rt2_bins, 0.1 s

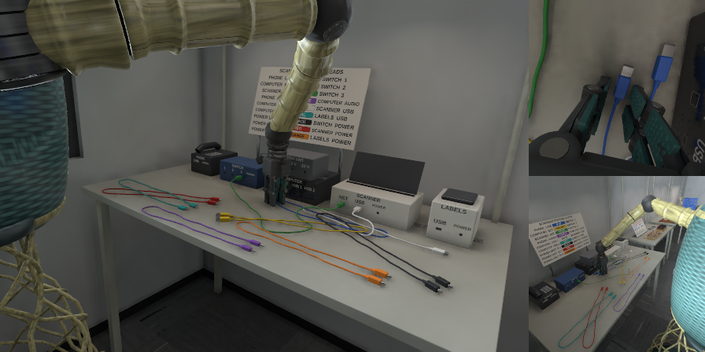R 792 -123 798, 0 0 -100, 97 -25 0, 28. Base. Camera -67 -806 1188, 73 62 -27, 66 -75 4

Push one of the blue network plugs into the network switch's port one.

0 128 128 128 128 128 128 191 128 128 128
